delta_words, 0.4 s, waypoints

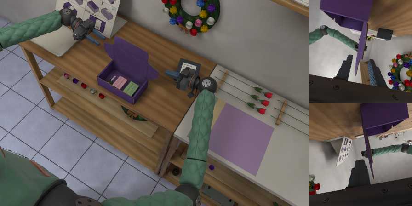R 164 1021 792, -83 24 50, -52 0 -86, 0. L -181 1010 963, 84 21 -50, 51 0 86, 36. Base. Camera 1987, 8 85 51, 100 -10 0

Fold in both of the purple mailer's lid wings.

R right 0 tipaway 0 open 4 L right 68 down 17 near 40 cw 1 B500500500
